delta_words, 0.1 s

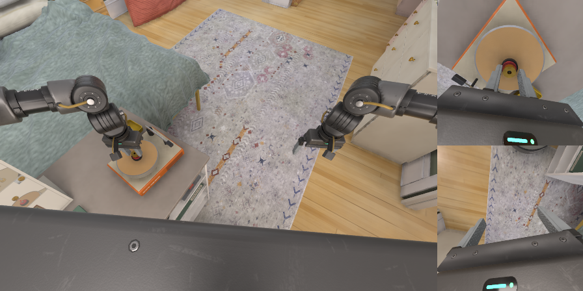R 364 619 337, 1 100 1, -100 1 8, 110. L -310 636 338, 0 100 0, -100 0 6, 34. Base. Camera 755, 2 86 51, 100 -2 0

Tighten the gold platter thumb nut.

R right 0 L right 0 tipaway 0 close 34 B500500500
